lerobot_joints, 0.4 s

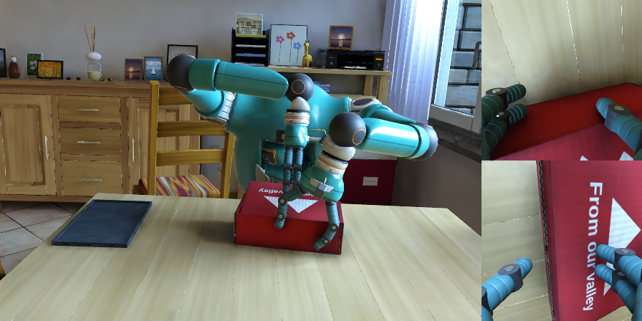R joints 141 42 -86 101 -81 84 -92, 491 31 106, 21 -1 -98, 98 1 21, 67, tips 0 -40 146, 12 44 147, -12 43 147. L joints 112 46 -58 68 -85 87 -52, 644 59 52, 2 -33 -94, -15 -93 33, 74, tips 0 46 146, 12 -45 146, -12 -45 146. Torso joints 310. Base. Camera 1553 61 422, -96 -14 -24, -15 99 3
{"right_j1.pos": 141.0, "right_j2.pos": 41.6, "right_j3.pos": -85.9, "right_j4.pos": 100.7, "right_j5.pos": -81.4, "right_j6.pos": 83.7, "right_j7.pos": -91.5, "right_grip.pos": 53, "right_thumb_x.pos": 0.0, "right_thumb_y.pos": -40.5, "right_thumb_z.pos": 145.9, "right_index_x.pos": 11.5, "right_index_y.pos": 43.6, "right_index_z.pos": 146.8, "right_middle_x.pos": -11.5, "right_middle_y.pos": 43.4, "right_middle_z.pos": 146.9, "left_j1.pos": 111.7, "left_j2.pos": 45.8, "left_j3.pos": -58.1, "left_j4.pos": 67.7, "left_j5.pos": -85.3, "left_j6.pos": 86.6, "left_j7.pos": -51.9, "left_grip.pos": 59, "left_thumb_x.pos": 0.0, "left_thumb_y.pos": 46.2, "left_thumb_z.pos": 145.8, "left_index_x.pos": 11.5, "left_index_y.pos": -45.3, "left_index_z.pos": 146.2, "left_middle_x.pos": -11.5, "left_middle_y.pos": -45.1, "left_middle_z.pos": 146.5, "t1.pos": 310.0, "forward.pos": 0.0, "left.pos": 0.0, "turn_left.pos": 0.0}

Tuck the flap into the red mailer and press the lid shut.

{"right_j1.pos": 140.1, "right_j2.pos": 41.4, "right_j3.pos": -86.9, "right_j4.pos": 106.8, "right_j5.pos": -84.3, "right_j6.pos": 82.0, "right_j7.pos": -85.3, "right_grip.pos": 59, "right_thumb_x.pos": 0.0, "right_thumb_y.pos": -46.0, "right_thumb_z.pos": 145.8, "right_index_x.pos": 11.5, "right_index_y.pos": 45.3, "right_index_z.pos": 146.7, "right_middle_x.pos": -11.5, "right_middle_y.pos": 45.4, "right_middle_z.pos": 147.0, "left_j1.pos": 111.7, "left_j2.pos": 45.8, "left_j3.pos": -58.1, "left_j4.pos": 67.7, "left_j5.pos": -85.4, "left_j6.pos": 86.5, "left_j7.pos": -52.0, "left_grip.pos": 59, "left_thumb_x.pos": 0.0, "left_thumb_y.pos": 46.6, "left_thumb_z.pos": 145.8, "left_index_x.pos": 11.5, "left_index_y.pos": -45.2, "left_index_z.pos": 146.3, "left_middle_x.pos": -11.5, "left_middle_y.pos": -45.2, "left_middle_z.pos": 146.2, "t1.pos": 310.1, "forward.pos": 0.0, "left.pos": -0.1, "turn_left.pos": 0.0}
